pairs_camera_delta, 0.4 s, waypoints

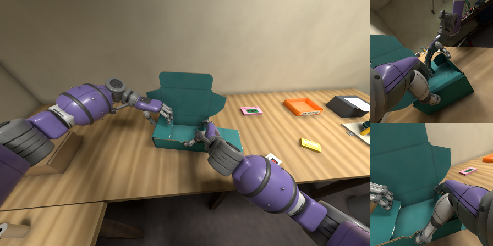R 45 44 526, -56 16 81, 58 -62 53, 96, tips 19 -23 118, 21 116 119, 4 115 120, -12 116 116. L -101 -1 551, 35 68 65, -93 18 32, 53, tips 15 -11 124, 21 -79 125, 4 -79 125, -13 -79 121. Base. Head 0 46. Camera 474, 0 -69 -72

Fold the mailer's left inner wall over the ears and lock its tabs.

R: position x=-1 y=+4 z=+2 rotation rx=-1.1 ry=-1.0 rz=+0.3 thumb thumb_x=+0 thumb_y=+2 thumb_z=+0 index index_x=-7 index_y=-8 index_z=+2 middle middle_x=+3 middle_y=+1 middle_z=+0 ring ring_x=+0 ring_y=+0 ring_z=+0 | L: position x=+5 y=+0 z=+2 rotation rx=+0.7 ry=-2.9 rz=+3.0 grip=-15 thumb thumb_x=+0 thumb_y=-10 thumb_z=-1 index index_x=+0 index_y=+0 index_z=+0 middle middle_x=+0 middle_y=+0 middle_z=+0 ring ring_x=+0 ring_y=+0 ring_z=+0 | base forward=+0 left=+0 turn_left=+0.0 | head pan=+0.1 tilt=+0.0
